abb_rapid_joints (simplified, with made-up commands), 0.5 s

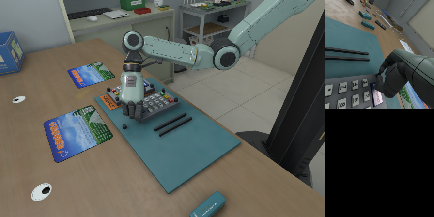R joints -1 40 68 37 -99 -73, 703 133 39, 0 -1 -100, 13 99 -1, 0, tips 22 41 128, 24 69 130, 8 52 87, -13 48 77. Torso joints 531. Base. Camera 656 705 522, -6 -78 -62, -100 9 -2
MoveAbsJ [-0.9,39.5,67.5,36.7,-98.6,-73.3], v10, fine, tool0;
g_MoveTo 0.3;
Set_thumb [21.7,41.3,128.5];
Set_index [24.4,69.2,130.2];
Set_middle [8.2,52.4,86.5];
Set_ring [-13.3,48.2,76.8];
Set_torso [530.8];
Set_base [0.0,0.0,0.0];

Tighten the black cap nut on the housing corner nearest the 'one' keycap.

MoveAbsJ [-4.3,26.9,89.7,19.7,-85.1,-30.4], v200, fine, tool0;
g_MoveTo 0.0;
Set_thumb [22.7,48.3,125.6];
Set_index [25.7,62.1,127.3];
Set_middle [8.2,52.5,78.9];
Set_ring [-13.2,49.2,71.0];
